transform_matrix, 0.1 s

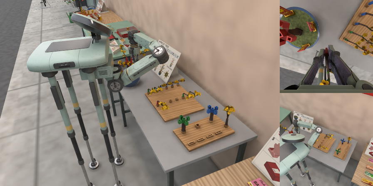R 377 335 258, -4 -7 -100, 68 -73 2, 11. Base. Camera 372 -1325 1070, 1 83 -56, 99 -7 -8
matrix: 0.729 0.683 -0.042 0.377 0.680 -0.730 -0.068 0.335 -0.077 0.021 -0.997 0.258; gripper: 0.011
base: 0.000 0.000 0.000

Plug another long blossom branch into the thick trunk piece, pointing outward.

matrix: 0.847 0.530 -0.043 0.340 0.528 -0.848 -0.051 0.390 -0.063 0.021 -0.998 0.270; gripper: 0.000
